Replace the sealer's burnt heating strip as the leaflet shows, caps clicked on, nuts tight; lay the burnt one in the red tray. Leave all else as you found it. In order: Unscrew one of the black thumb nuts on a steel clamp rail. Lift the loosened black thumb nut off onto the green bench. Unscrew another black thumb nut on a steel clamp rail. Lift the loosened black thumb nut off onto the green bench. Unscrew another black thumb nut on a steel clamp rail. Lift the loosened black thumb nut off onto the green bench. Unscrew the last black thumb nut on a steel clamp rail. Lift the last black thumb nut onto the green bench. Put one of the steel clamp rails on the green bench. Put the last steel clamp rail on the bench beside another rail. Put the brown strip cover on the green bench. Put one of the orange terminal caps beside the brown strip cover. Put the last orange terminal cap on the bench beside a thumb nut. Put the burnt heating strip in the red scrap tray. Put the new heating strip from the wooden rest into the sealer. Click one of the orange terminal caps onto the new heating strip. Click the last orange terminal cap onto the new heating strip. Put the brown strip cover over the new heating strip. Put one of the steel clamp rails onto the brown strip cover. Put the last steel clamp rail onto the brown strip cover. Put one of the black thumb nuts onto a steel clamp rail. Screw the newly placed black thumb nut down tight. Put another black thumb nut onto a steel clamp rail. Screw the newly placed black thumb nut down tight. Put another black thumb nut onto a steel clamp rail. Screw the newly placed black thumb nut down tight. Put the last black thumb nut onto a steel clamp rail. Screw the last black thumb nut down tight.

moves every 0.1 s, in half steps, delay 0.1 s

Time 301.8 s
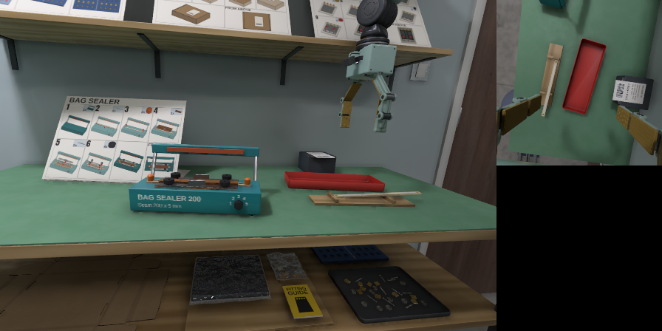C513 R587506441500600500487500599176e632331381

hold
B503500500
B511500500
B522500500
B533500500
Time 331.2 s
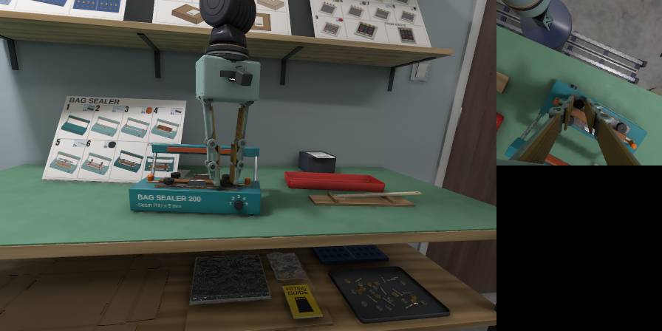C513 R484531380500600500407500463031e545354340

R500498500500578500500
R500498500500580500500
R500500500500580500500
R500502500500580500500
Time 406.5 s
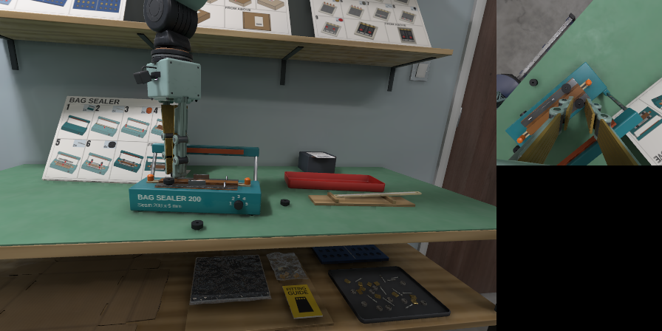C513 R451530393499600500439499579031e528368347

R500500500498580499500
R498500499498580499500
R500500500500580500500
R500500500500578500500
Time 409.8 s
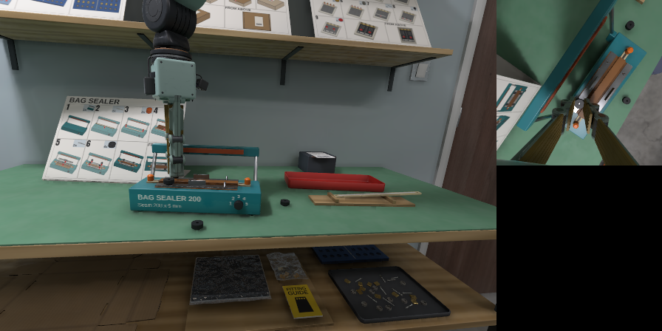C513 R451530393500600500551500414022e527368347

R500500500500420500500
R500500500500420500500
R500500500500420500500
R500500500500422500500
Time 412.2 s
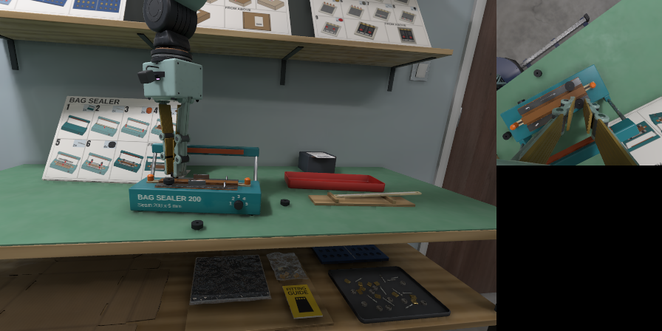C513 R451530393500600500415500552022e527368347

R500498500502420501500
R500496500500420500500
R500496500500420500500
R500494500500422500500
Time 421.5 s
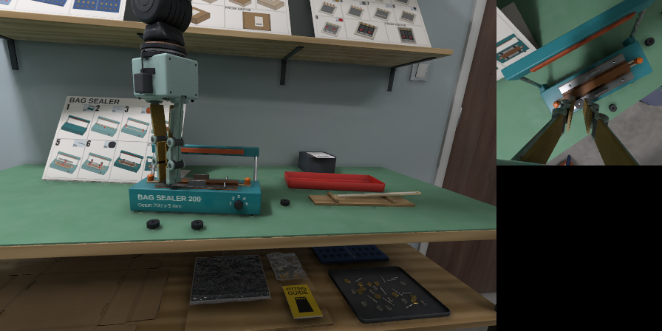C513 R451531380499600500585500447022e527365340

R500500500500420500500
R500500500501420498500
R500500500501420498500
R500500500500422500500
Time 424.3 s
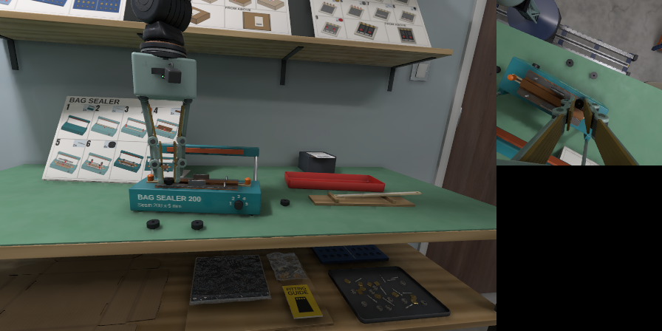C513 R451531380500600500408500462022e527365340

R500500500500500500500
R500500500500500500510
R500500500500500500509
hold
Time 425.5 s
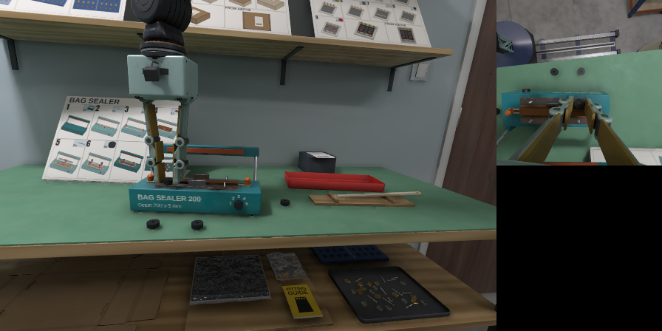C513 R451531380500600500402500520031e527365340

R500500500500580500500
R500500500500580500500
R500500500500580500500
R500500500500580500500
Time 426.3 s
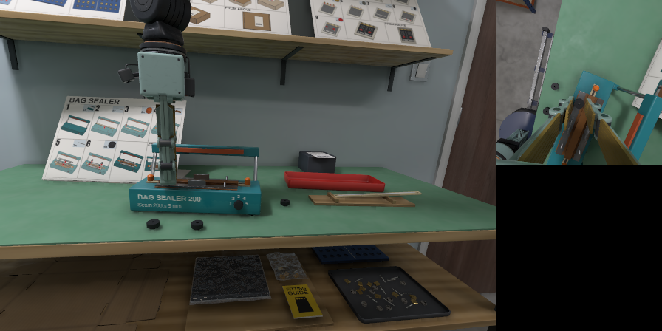C513 R451531380500600501484499599031e527365340

R500500500499578502500
R500500500499578502500
R500500500500580500500
R498500499498580499500
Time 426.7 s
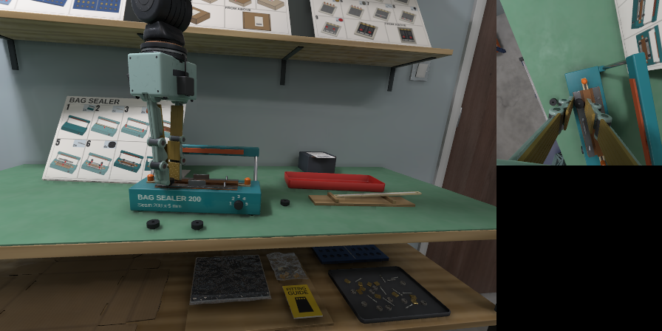C513 R451531380500600501543500590031e528365340

R500500500498578499500
R502500501500578500500
R500500500500580500500
R500500500500580500500
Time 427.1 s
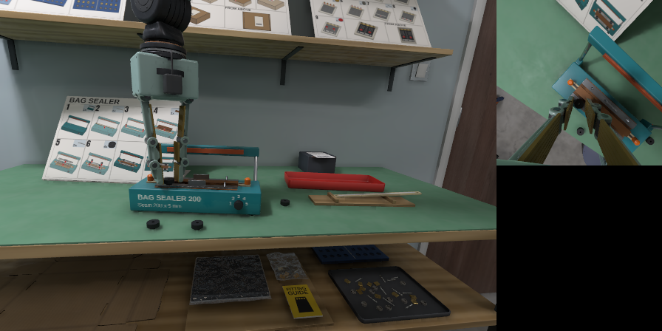C513 R451531380500600500586500550031e527365340

R500500500500580500500
R500500500500580500500
R500500500500578500500
R500502500500578500500
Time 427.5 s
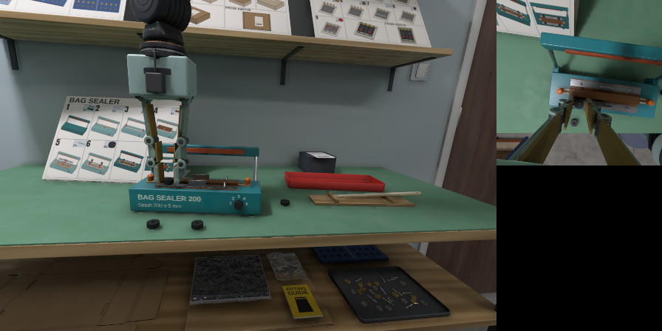C513 R451531380500600500600500492031e527365340

R500500500500580500500
R500500500500580500500
R500500500500578500500
R500500500500578500500
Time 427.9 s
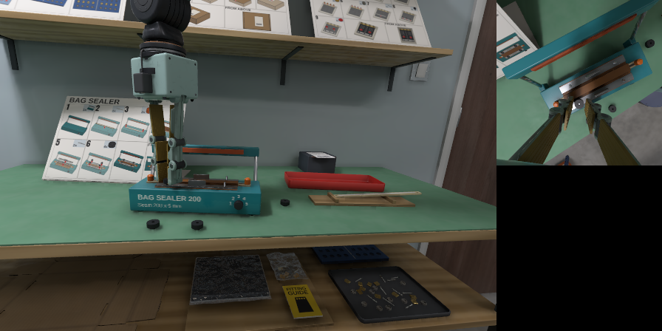C513 R451531380500600500577500437031e527365340

R500500500500578500500
R500500500500558500500
R500500500500526500500
hold
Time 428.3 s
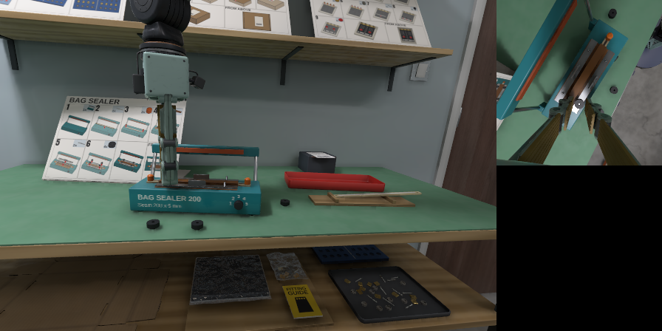C513 R451531380500600500539500408031e527365340

hold
R500500500500500500487
hold
hold
hold
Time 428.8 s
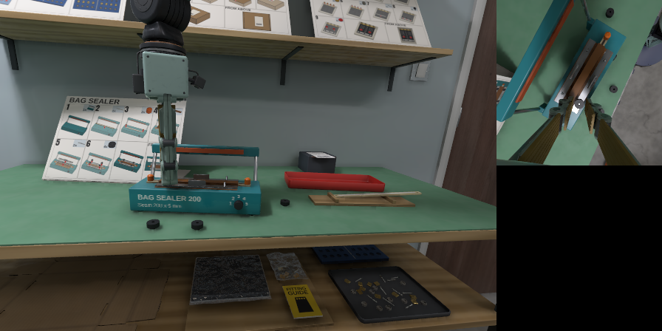C513 R451531380500600500538500408028e527365340

hold
hold
R500500500500500500493
R500500500500478500504
R500500500500446500500
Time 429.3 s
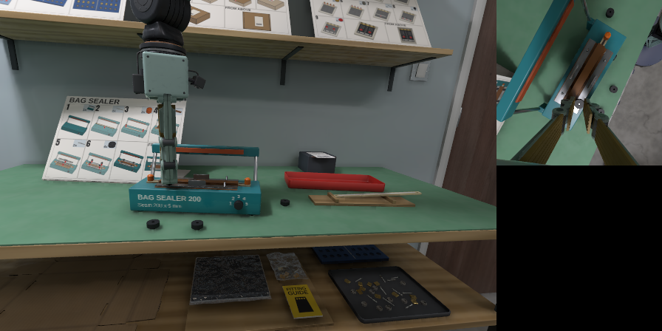C513 R451531380500600500538500408022e527365340

R500500500500426500500
R500500500500422500500
R500500500500420500500
R500500500500420500500
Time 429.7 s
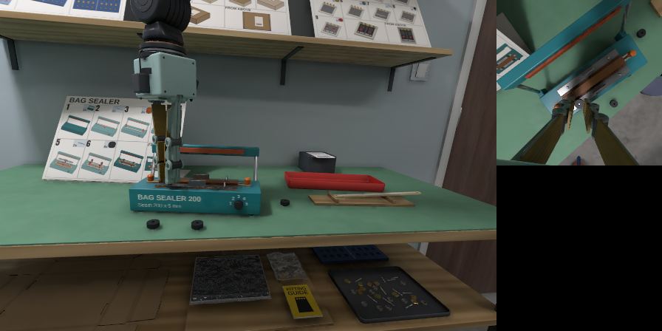C513 R451531380500600500577500436022e527365340

R500500500500422500500
R500500500500422500500
R500500500500420500500
R500500500500420500500
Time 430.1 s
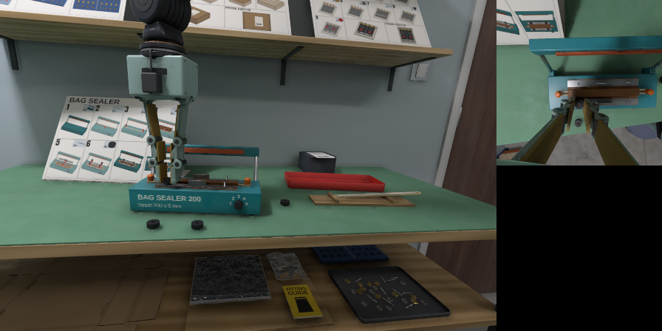C513 R451531380500600500600500491022e527365340

R500500500500420500500
R500500500500420500500
R500500500500422500500
R500500500500422500500
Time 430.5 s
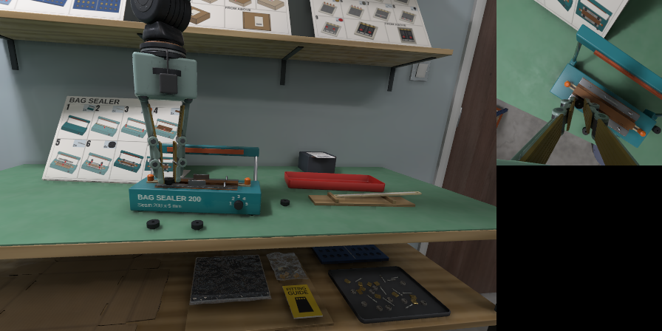C513 R451531380500600500587500550022e527365340

R500500500500420500500
R500500500500420500500
R500500500502420501500
R500500500502420501500
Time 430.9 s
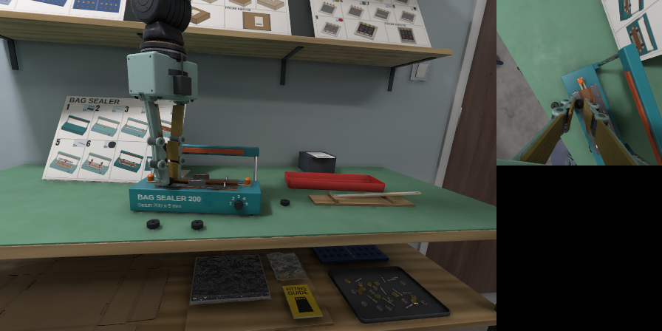C513 R451531380500600500543500590022e527365340

R500500500500420500500
R500500500501422498500
R500500500501422498500
R500500500500420500500
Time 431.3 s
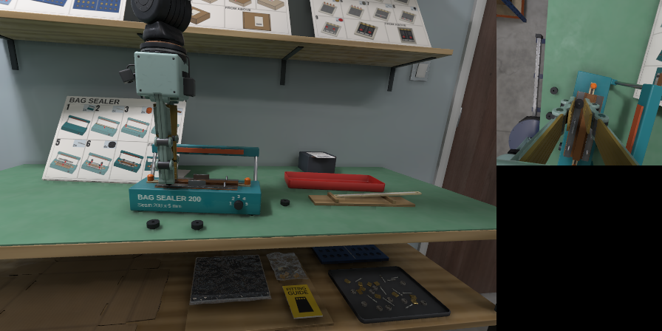C513 R451531380500600500484500599022e527365340

R500500500500420500500
R500500500500422500500
R500500500500420500500
R500500500500420500500
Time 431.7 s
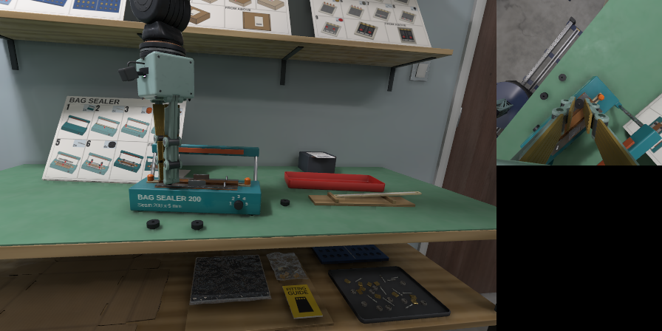C513 R451531380500600500431500572022e527365340

R500500500500420500500
R500500500500420500500
R500500500500422500500
R500500500500422500500
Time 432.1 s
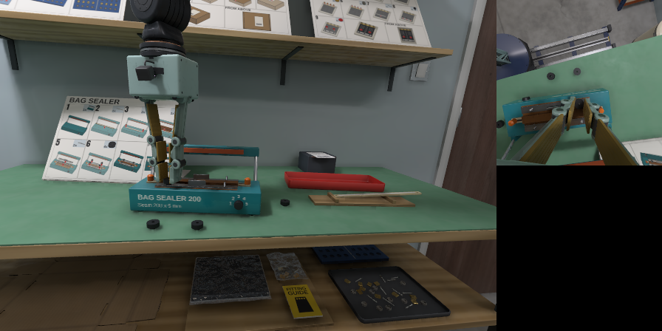C513 R451531380500600500402500520022e527365340

R500500500500420500500
R500500500500436500500
R500500500500468500500
hold
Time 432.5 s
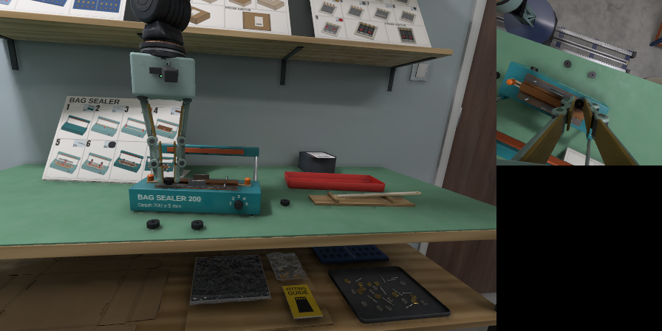C513 R451531380500600500406500465022e527365340

hold
R500500500500500500510
R500500500500500500508
hold
hold
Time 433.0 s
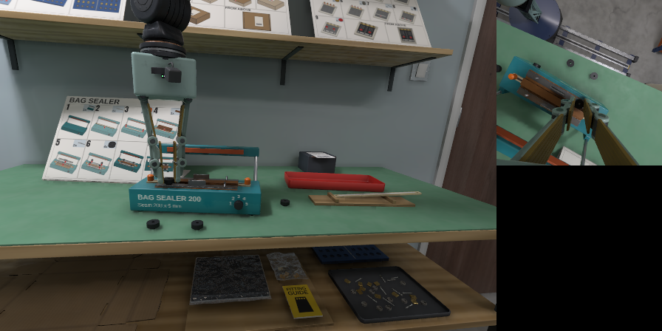C513 R451531380500600500408500462025e527365340

R500500500500504500500
R500500500500530500500
R500500500500560500500
R500500500500576500500
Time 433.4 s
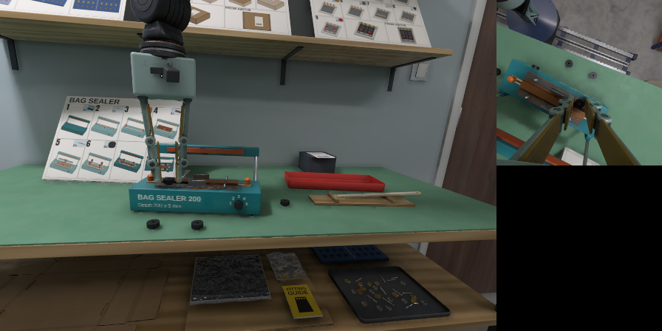C513 R451531380500600500405500470031e527365340

R500500500500580500500
R500500500500580500500
R500500500500580500500
R500500500500580500500
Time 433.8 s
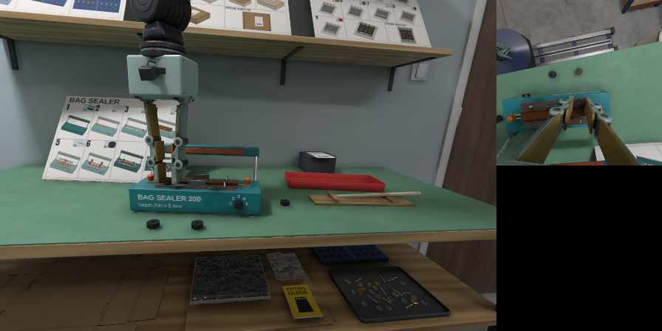C513 R451531380500600500404500528031e527365340

R500500500500580500500
R500500500500580500500
R500500500500578500500
R500500500500578500500
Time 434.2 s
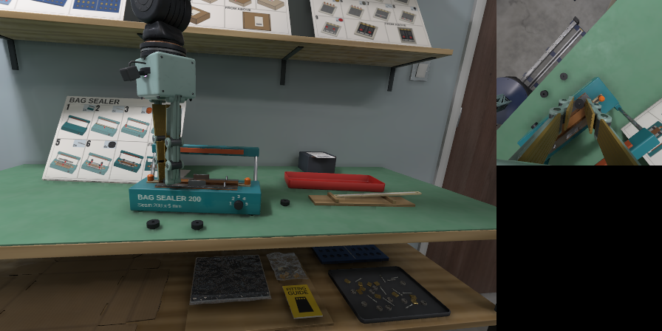C513 R451531380500600500438500578031e527365340

R500500500500580500500
R500500500500580500500
R500500500500580500500
R500500500500578500500
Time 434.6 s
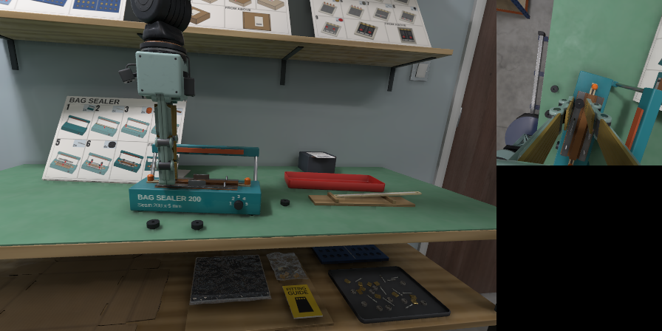C513 R451531380500600500493500600031e527365340

R500500500500578500500
R500500500500580500500
R500500500500580500500
R500500500500580500500
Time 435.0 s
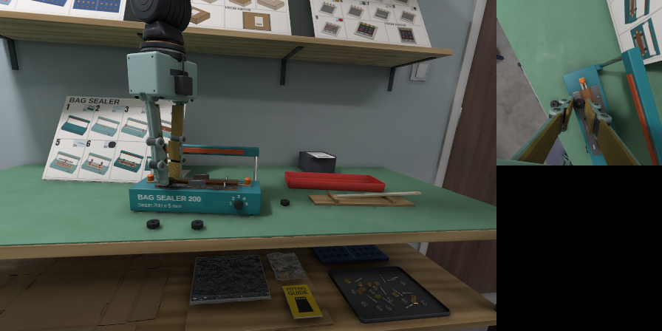C513 R451531380500600500551500586031e527365340

R500500500500578500500
R500500500500578500500
R500500500500580500500
R500500500499580502500
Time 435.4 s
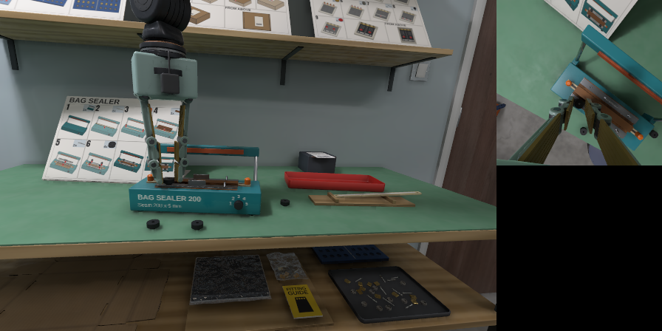C513 R451531380500600500591500542031e527365340

R500500500499578502500
R500500500500578500500
R498500499500580500500
R500500500500580500500
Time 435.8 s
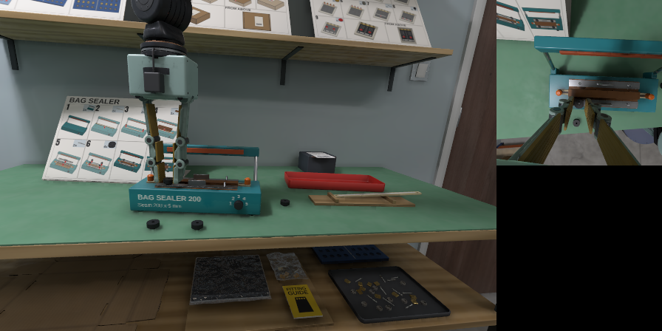C513 R451531380500600500599500483031e527365340

R500500500500580500500
R500500500500580500500
R500500500500578500500
R500500500499578502500
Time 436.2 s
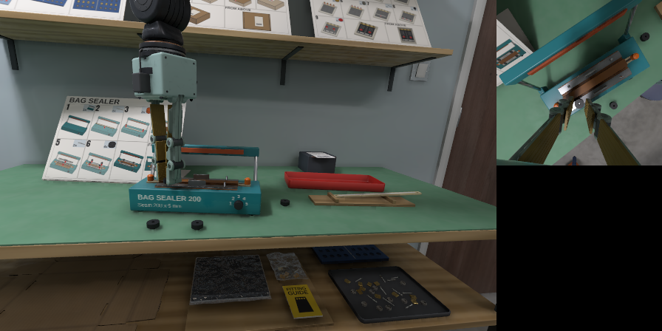C513 R451531380500600500571500430031e527365340

R500502500499554502500
R500500500500522500500
hold
R500500500500500500500
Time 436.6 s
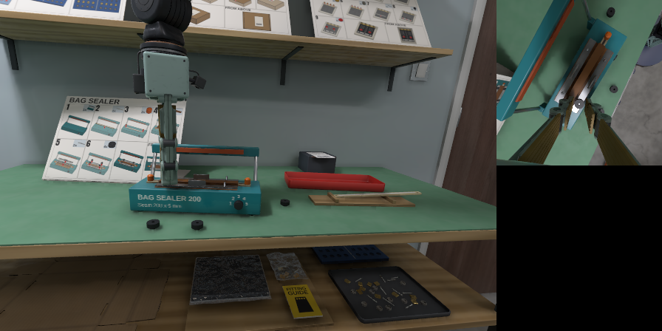C513 R451531380500600500538501408031e527365340

hold
R500500500500500500487
hold
hold
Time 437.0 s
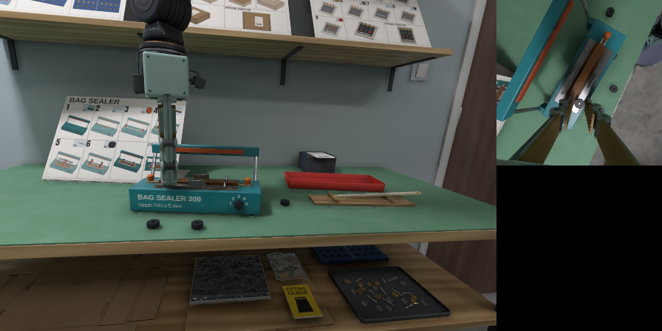C513 R451531380500600500538501408031e527365340

hold
hold
hold
R500500500500498500493
R500500500500476500504
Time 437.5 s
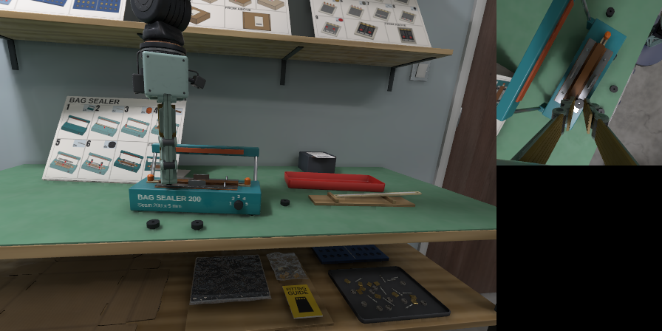C513 R451531380500600500538500408023e527365340

R500500500500444500500
R500500500500424500500
R500500500500420500500
R500500500500422500500
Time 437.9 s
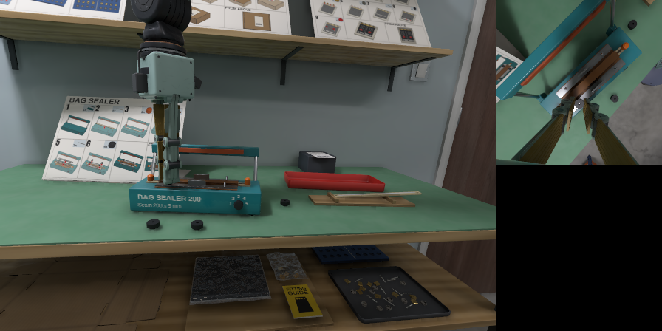C513 R451531380500600500568500427022e527365340

R500500500500422500500
R500500500500420500500
R500500500500420500500
R500500500500420500500
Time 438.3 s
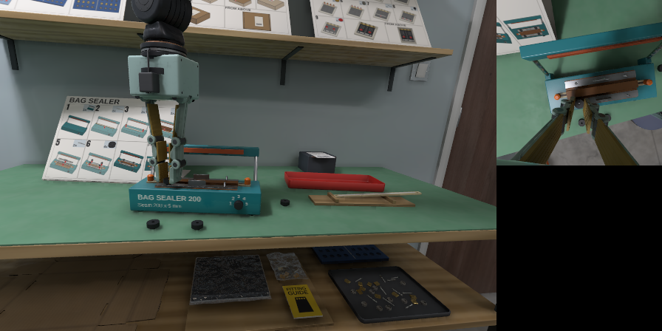C513 R451531380500600500598500478022e527365340

R500500500502420501500
R500500500502420501500
R500500500500420500500
R499500502501422498500
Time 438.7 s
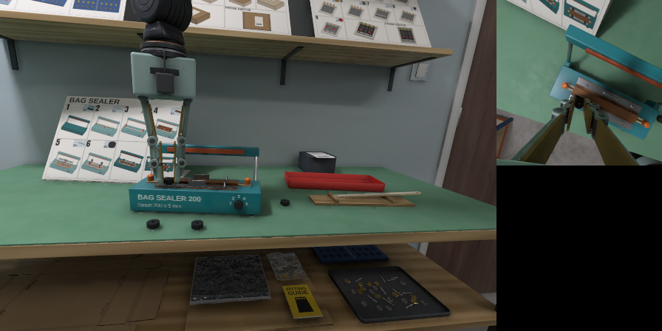C513 R451531380499600500593501538022e528365340

R500500500501422498500
R500500500502420501500
R500500500502420501500
R500500500500420500500
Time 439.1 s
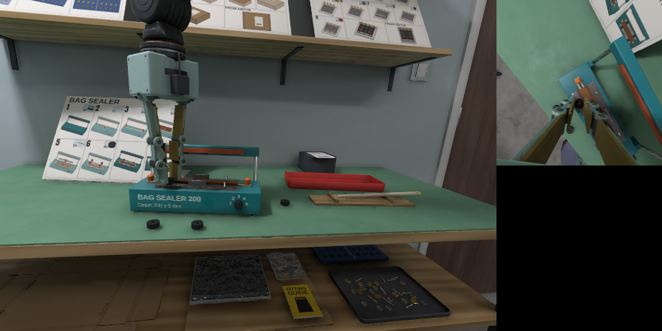C513 R451531380500600500555500584022e527365340

R500500500500420500500
R500500500500422500500
R500500500500422500500
R500500500500420500500
